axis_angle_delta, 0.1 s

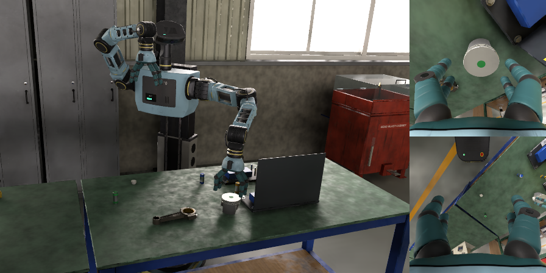R 342 67 1288, 0 0 -100, 0 100 0, 112, tips 19 -66 131, 19 66 131, -19 66 131, -19 -66 131. L 502 551 937, 14 -1 -99, 6 100 0, 92, tips 19 55 131, 19 -53 132, -19 -53 132, -19 53 132. Base. Camera 1822 986 1594, -88 -37 -31, -40 91 5

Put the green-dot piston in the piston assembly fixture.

right position: 0.0 0.0 0.0; rotation: 0.59 -0.81 -0.03 0.1
left position: -0.3 0.6 -0.4; rotation: 0.00 0.01 1.00 11.0; gripper: 9.6; thumb: 0.0 0.2 0.0; index: 0.0 -0.3 -0.1; middle: 0.0 -0.3 -0.1; ring: 0.0 0.3 -0.1
base: 0.0 0.0 0.0
